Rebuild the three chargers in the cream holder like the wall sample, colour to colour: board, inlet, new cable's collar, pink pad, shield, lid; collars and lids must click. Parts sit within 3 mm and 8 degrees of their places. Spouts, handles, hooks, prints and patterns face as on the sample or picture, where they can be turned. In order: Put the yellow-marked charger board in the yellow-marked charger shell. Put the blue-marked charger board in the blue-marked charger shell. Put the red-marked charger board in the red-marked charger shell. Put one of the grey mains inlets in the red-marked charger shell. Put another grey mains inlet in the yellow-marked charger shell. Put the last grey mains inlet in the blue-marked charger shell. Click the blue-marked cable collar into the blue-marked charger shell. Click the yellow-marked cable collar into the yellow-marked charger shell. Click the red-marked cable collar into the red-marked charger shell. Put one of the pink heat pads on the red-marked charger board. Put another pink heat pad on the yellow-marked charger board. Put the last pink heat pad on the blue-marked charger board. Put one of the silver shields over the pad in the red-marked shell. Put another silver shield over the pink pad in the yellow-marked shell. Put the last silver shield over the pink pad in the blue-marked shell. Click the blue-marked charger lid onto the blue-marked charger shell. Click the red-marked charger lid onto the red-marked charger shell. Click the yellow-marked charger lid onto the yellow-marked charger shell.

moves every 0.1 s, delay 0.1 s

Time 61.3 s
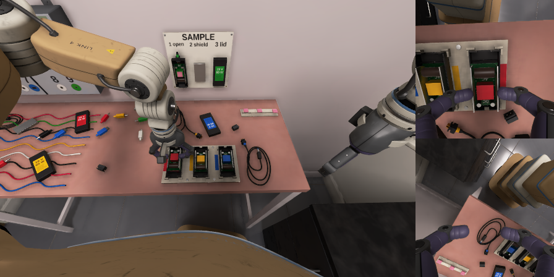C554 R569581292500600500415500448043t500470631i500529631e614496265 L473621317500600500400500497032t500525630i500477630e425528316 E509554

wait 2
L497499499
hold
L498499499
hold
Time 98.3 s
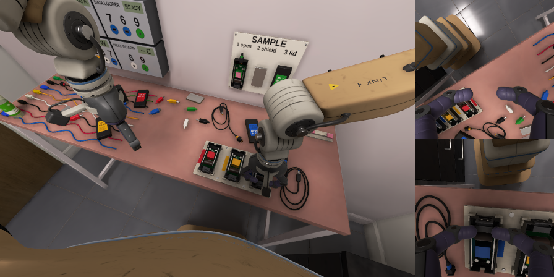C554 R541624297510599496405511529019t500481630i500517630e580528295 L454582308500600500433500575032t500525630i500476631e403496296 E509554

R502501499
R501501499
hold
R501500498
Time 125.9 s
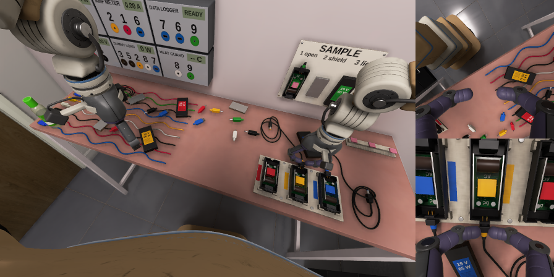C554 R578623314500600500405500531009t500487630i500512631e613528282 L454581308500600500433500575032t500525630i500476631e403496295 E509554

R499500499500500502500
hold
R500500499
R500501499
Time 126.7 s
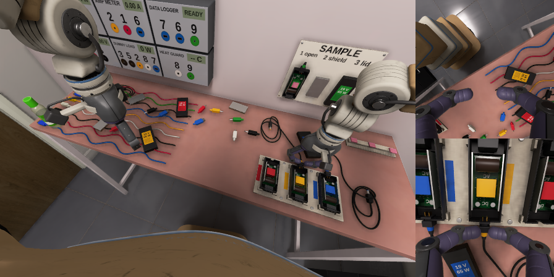C554 R578625314498600500405498531009t500487630i500512631e613529282 L454581308500600500433500575032t500525630i500476631e403496295 E509554

R500499498500499500500
R500500498
R500501498
R499502499
hold
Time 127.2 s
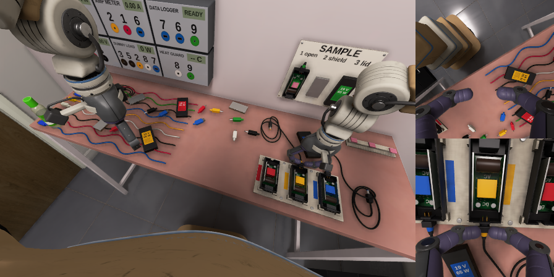C554 R578625314498600500405498530009t500487630i500513631e613529282 L454581308500600500433500575032t500525630i500476631e403496295 E509554

R500500499
hold
hold
hold
R500500499501500500500t500511493i500483490
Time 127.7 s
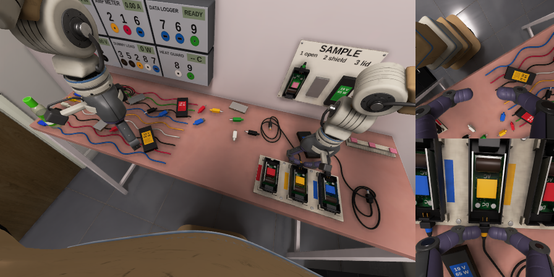C554 R578626314498600500405498530009t500487630i500512631e613529282 L454581308500600500433500575032t500525630i500476631e403496295 E509554

R500502499502501500500t500514491i500478486
R500502499t500515490i500478485
R499502498
R499506497i500477485
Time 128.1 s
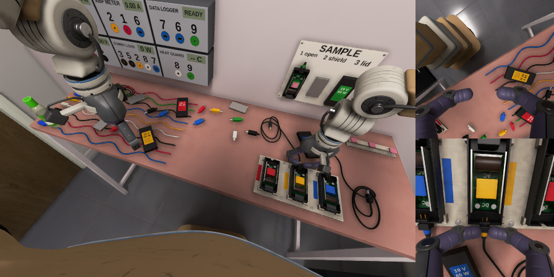C554 R578627314498600501405498531009t500487630i500512631e614530281 L454581308500600500433500575032t500525630i500476631e403496295 E509554

R498510495
R499512494
R499514493
R499514493
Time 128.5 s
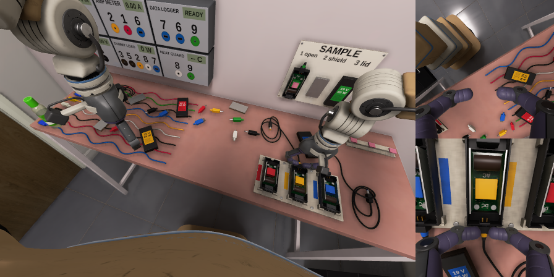C554 R578628314498600502405497531010t500486628i500513629e614531282 L454581308500600500433500575032t500525630i500476631e403496296 E509554

R499512493
R500507495t500515494i500477488
R501501497
R501496499
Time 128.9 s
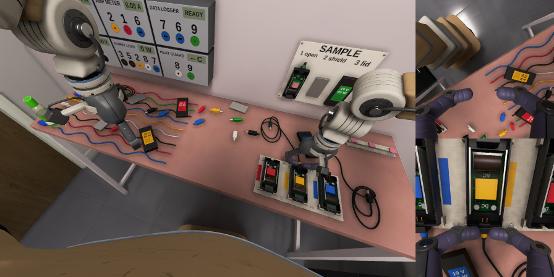C554 R577628314498600502405497531010t500486628i500513629e614531282 L454581308500600500433500575032t500525630i500476631e403496296 E509554

R501493500
R501494500t500515490i500477484
hold
hold
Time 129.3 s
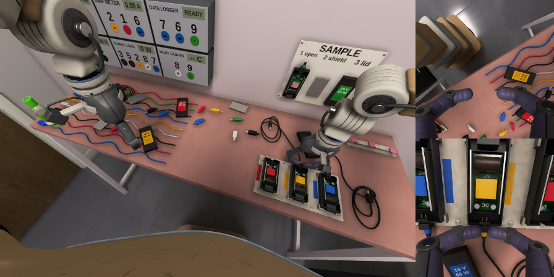C554 R578626314498600501405498531009t500487631i500512631e614530281 L454581308500600500433500575032t500525630i500476631e403496296 E509554

R500498499
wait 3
R500500499
R500503499t500512492i500482488
Rt500504498i500493497
Rt500499500i500501500
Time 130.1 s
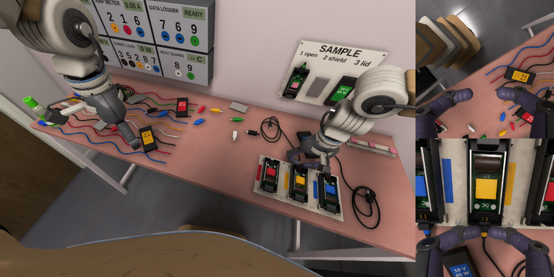C554 R578627314498600501405498531009t500487631i500512631e614531282 L454581308500600500433500575032t500525630i500476631e403496296 E509554

Rt500496500i500503500
Rt500494500i500506500
Rt500495500i500505500
Rt500498500
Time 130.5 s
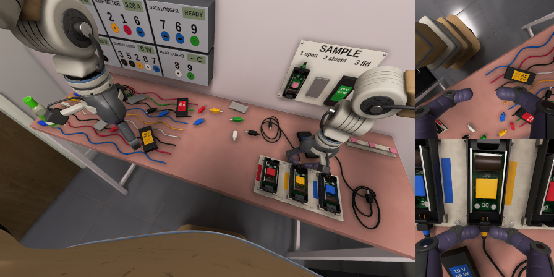C554 R578627314498600501405498531014t500483631i500514631e614531282 L454581308500600500433500575032t500525630i500476631e403496296 E509554

hold
Rt500501500
hold
hold
R500492499t500499499i500501499
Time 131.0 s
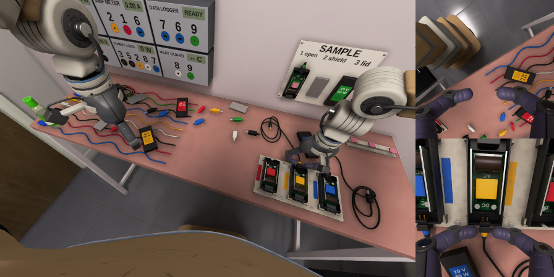C554 R578627314498600501405498531019t500482631i500518631e614531281 L454581308500600500433500575032t500525630i500476631e403496295 E509554

R501485500
R508475506t500499500
R516468513e500480496
R523471519e499482497
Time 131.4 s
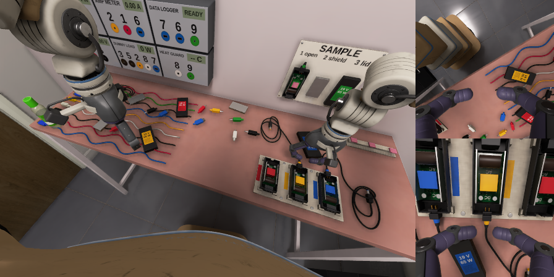C554 R580619317498600502405498531021t500481630i500518630e615527280 L454581308500600500433500575032t500525630i500476631e403496295 E509554

R526478523e496488500
R521486519
R513492511
R507496504
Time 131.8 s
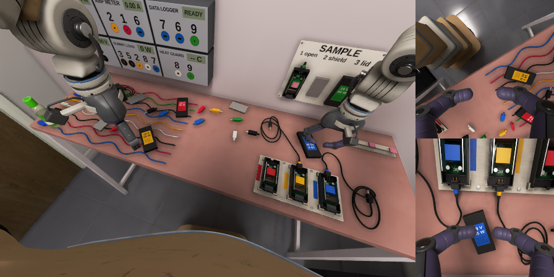C554 R590611325498600501405497531021t500481630i500518630e614521279 L454581308500600500433500575032t500525630i500476631e403496295 E509554

hold
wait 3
R499499499
hold
R499499499
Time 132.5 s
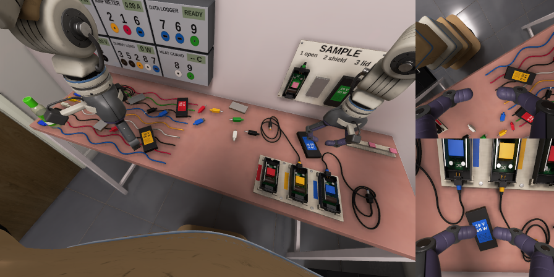C554 R591611326498600501405498531021t500481630i500518630e614521279 L454581308500600500433500575032t500525630i500476631e403496295 E509554

hold
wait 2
B501503502
B503509504
B505515507
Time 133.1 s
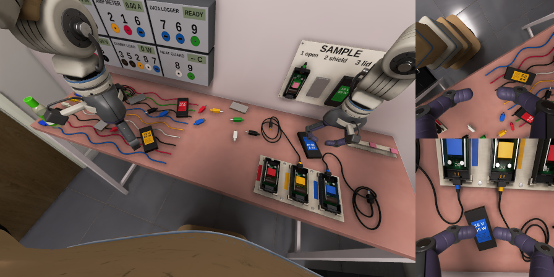C554 R590611326498600501405498531021t500481630i500518630e613521279 L454581308500600500433500575032t500525630i500476631e402496296 E509554

B507521510
B509528512
B511533515
B513538518
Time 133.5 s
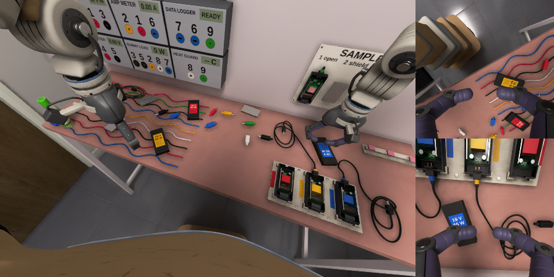C554 R590611326498600501405498531021t500481630i500518630e615521279 L453581308500600500433500575032t500525630i500476631e404496295 E509554

B514544520
B515549522
R498498498 B517554524
B519557526
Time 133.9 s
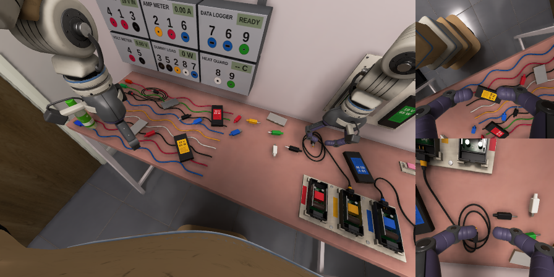C554 R590611326498600501405498531021t500481630i500518630e616521277 L453581308500600500433500575032t500525630i500476631e405496295 E509554

B519560528
B520563529
B521565530
B521568531
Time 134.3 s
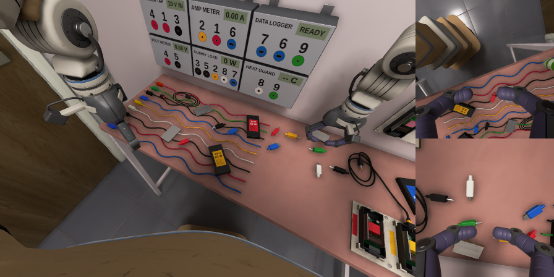C554 R590611326498600501405498531021t500481630i500518630e617521276 L454581308500600500433500575032t500525630i500476631e406496295 E509554

B521568531
B522569531
B522571532
B521569532
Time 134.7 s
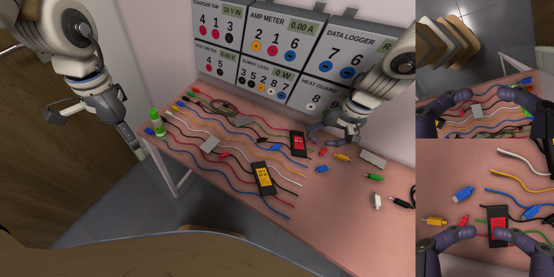C554 R590611326498600501405498531021t500481630i500518630e618521276 L454581308500600500433500575032t500525630i500476631e407495295 E509554

B521569532
B521566530
B520564529
B519561528
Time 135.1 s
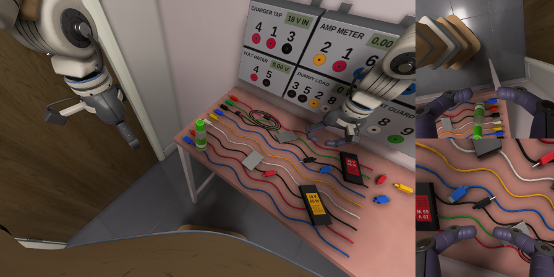C554 R591611326498600501405498531021t500481630i500519630e618521276 L454581308500600500433500575032t500525630i500476631e407495294 E509554

B519559527
B517554524
B516551523
B515545521
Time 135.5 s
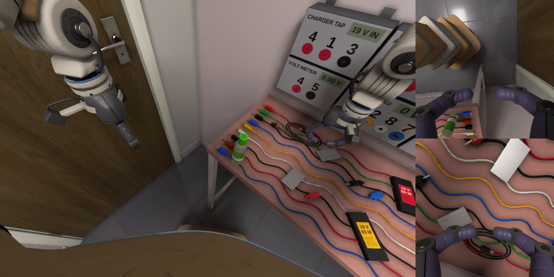C554 R591611326498600501405498531021t500481630i500519630e617521277 L454581308500600500433500575032t500525630i500476631e406495294 E509554

B513540519
B512536517
B510530513
B508525511
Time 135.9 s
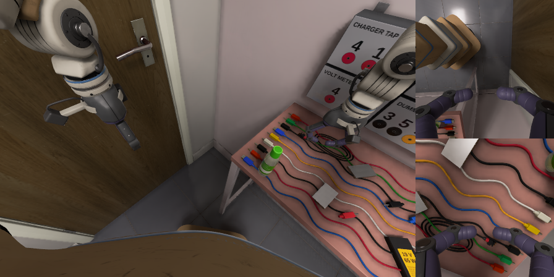C554 R591611326498600501405498531021t500481630i500519630e616521278 L454581308500600500433500575032t500525630i500476631e405495295 E509554

B506518508
B504512505
B501505502
hold
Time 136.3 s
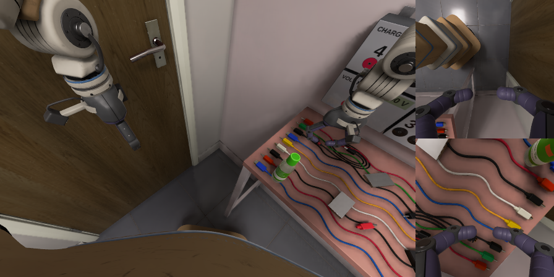C554 R591611326498600501405498531021t500481630i500519630e615521279 L454581308500600500433500575032t500525630i500476631e404495295 E509554

hold
hold
hold
hold
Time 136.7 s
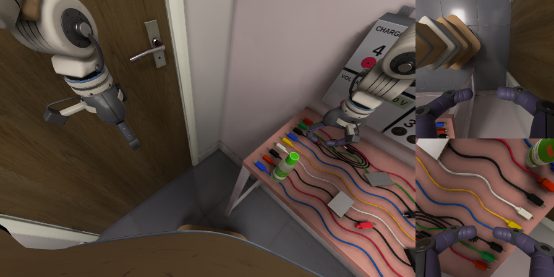C554 R590611326498600501405498531021t500481630i500519630e613521280 L454581308500600500433500575032t500525630i500476631e402496296 E509554

hold
hold
R501499499500505500500
R501499500500511500500
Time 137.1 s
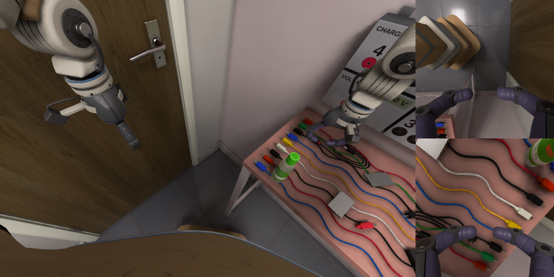C554 R591611326498600501405498532021t500481630i500519630e614521280 L454581308500600500433500575032t500525630i500476631e403496295 E509554

R502500502500521500500
R504500504500530500500
R506501505500537499500
R508502506500541499500e494506506
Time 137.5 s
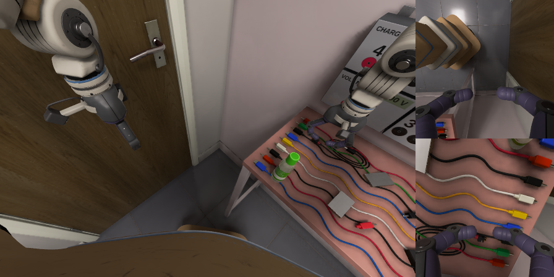C554 R592612328499600501422498563021t500481630i500519630e614523280 L454581308500600500433500575032t500525630i500476631e403496295 E509554

R510503509500543500500e491502507
R511504511500543500500
R512505512500542500500
R513507512500542500500
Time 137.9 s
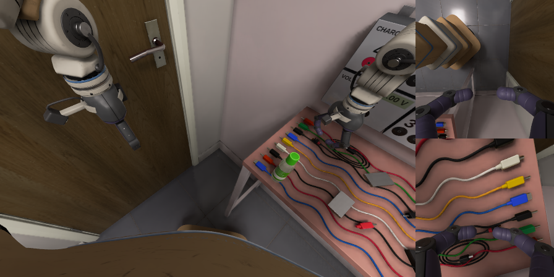C554 R597614333500600501475499597021t500481630i500519630e611525282 L454581308500600500433500575032t500525630i500476631e403495295 E509554

R513508512500543499500
R512509511500542499500
R510510509500541500500
R508510507501539500500
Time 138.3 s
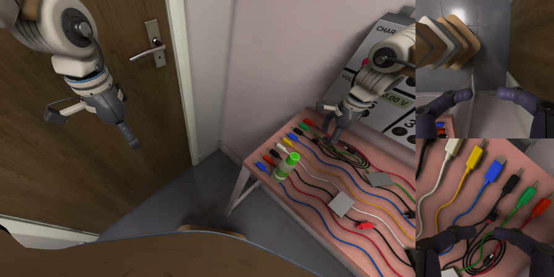C554 R602618338500600500538500593021t500481630i500519630e607532286 L454581308500600500433500575032t500525630i500476631e403495295 E509554

R505510504501532499500
R503509502500524500500
R501508500500513500500
R500506499501505500500
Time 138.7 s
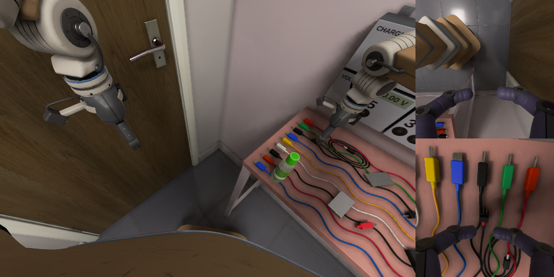C554 R604623341500600500574501568021t500481630i500519630e601538289 L454581308500600500433500575032t500525630i500476631e403495295 E509554

R500503498
hold
hold
hold
hold
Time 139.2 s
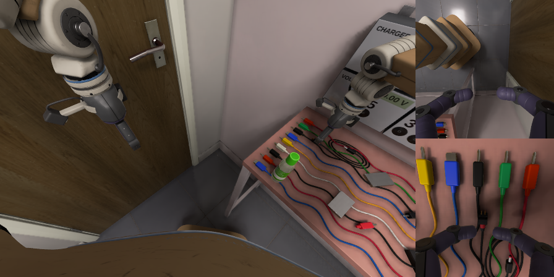C554 R605625341500600500575500566021t500481630i500519630e601539289 L454581308500600500433500575032t500525630i500476631e403495295 E509554

hold
R499498496
hold
hold
hold
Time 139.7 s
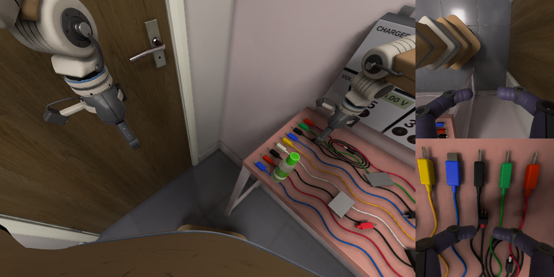C554 R605624341500600500575500566021t500481630i500519630e602539289 L454581308500600500433500575032t500525630i500476631e403495295 E509554

R498503497
R497507497500501499500
R498508497
R499508497
R499507497
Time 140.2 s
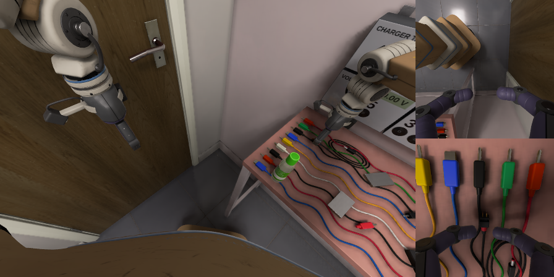C554 R604627341501600500576499565021t500481630i500519630e601541289 L454581308500600500433500575032t500525630i500476631e403495295 E509554

R499504497
R499501497
R500500497
hold
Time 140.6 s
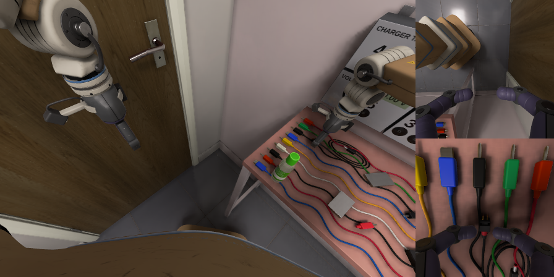C554 R604630340500600500576499566021t500481630i500519630e601542289 L454581308500600500433500575032t500525630i500476631e403495295 E509554

Rt500506500i500495500
hold
hold
Rt500503500i500495500
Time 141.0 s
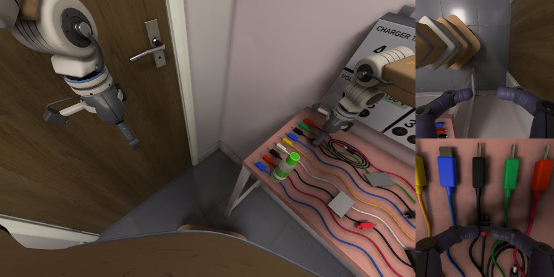C554 R604630340500600500576499566014t500485630i500516630e601543289 L454581308500600500433500575032t500525630i500476631e403495295 E509554

Rt500503500i500495500
Rt500499499i500498499
Rt500501497i500495497
hold
Rt500504499i500495498
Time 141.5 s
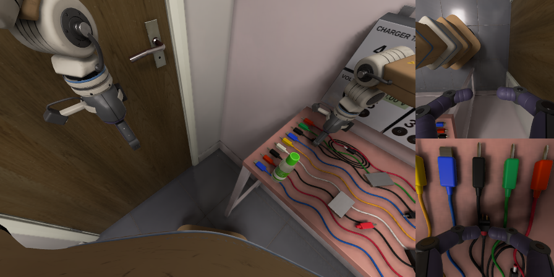C554 R604630340500600500576499566010t500486629i500512630e601543289 L454581308500600500433500575032t500525630i500476631e403495295 E509554

Rt500505499i500495498
Rt500505498i500494497
Ri500492496
Rt500505497i500491496
Rt500506497i500490495
R499498498
R499493498t500507496i500489494
R499486497
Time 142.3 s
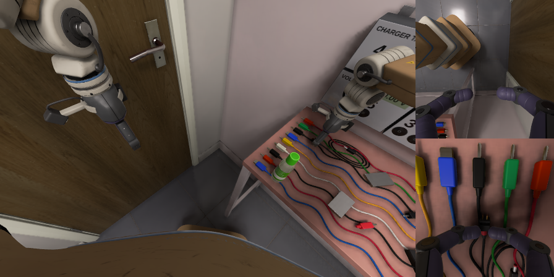C554 R604629341500600500576499566009t500486630i500512630e601542289 L454581308500600500433500575032t500525630i500476631e403495295 E509554

R500473496500498500500e503483500
R500461496500496500500e503473498
R501451496500493500500e502464497
R502446495500490501500e501462495
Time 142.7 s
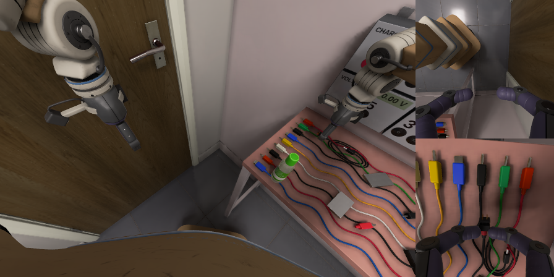C554 R604618340501600501573499569009t500486630i500512630e603536288 L454582308500600500433500575032t500525630i500476631e403496295 E509554

R503443494502489501500e504459490
R503444494504489501500e506460486
R504445493507489501500e512462479
R504446493509489501500e515466474
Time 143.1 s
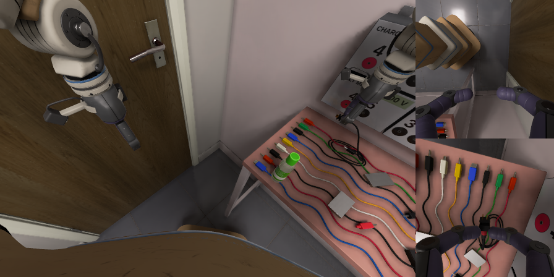C554 R606593339499600506560496580009t500486630i500512630e607517282 L454581308500600500433500575032t500525630i500476631e403495295 E509554

R504446493511489501500e515470473
R504444494511489500500e511471472
R504444494511489499500e507473472
R503444494512489499500e505476473
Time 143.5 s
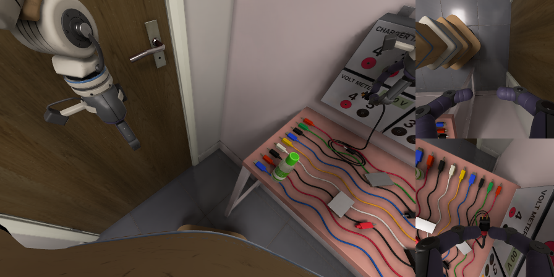C554 R608570337496598522546482587009t500486630i500512630e615503269 L454581308500600500433500575032t500525630i500476631e402496296 E509554

R503446494512489499500e505480474
R504446494512490499500e503483476
R504446494513490499500
R504446494513490500500
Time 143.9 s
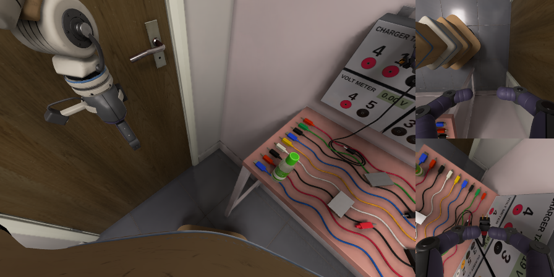C554 R610546336493592539532465588009t500486630i500512630e618493257 L454581308500600500433500575032t500525630i500476631e403496296 E509554

R504445494514489503500
R504447495514488505500
R505448495514488508500
R505449495515488510500
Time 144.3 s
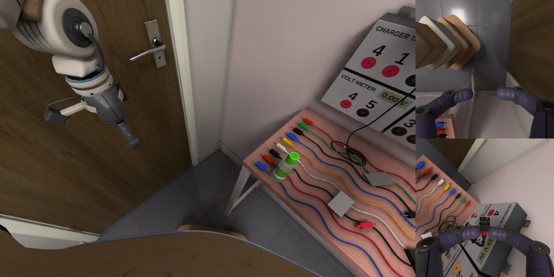C554 R612523334480581555519449584009t500486630i500512630e620489248 L454581308500600500433500575032t500525630i500476631e403496296 E509554

R505448495516489511500e498494492
R504449495517490510500e497494494
R503449495518491507500e498496495
R503448495520492505500e498498497
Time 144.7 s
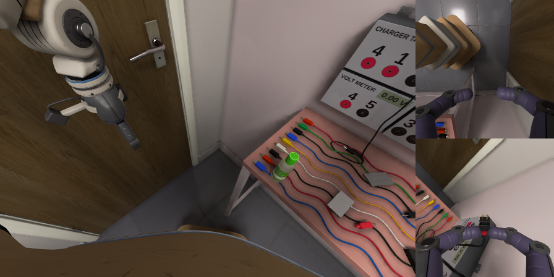C554 R614500333459562567516432572009t500486630i500512630e619487243 L454581308500600500433500575032t500525630i500476631e402496296 E509554

R503449495521494502500e502500495
R503449495522497499500
R503449495523499496500
R503450495524502493500
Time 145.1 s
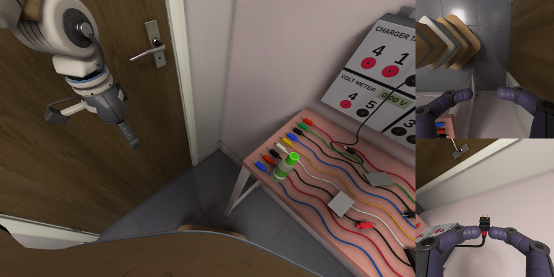C554 R615478332453538579512413549009t500486630i500512630e619486240 L454581308500600500433500575032t500525630i500476631e402496296 E509554

R502452495524506489500
R501454495523509485500
R500455495521511482500e503502493
R499456495518513479500e497498500
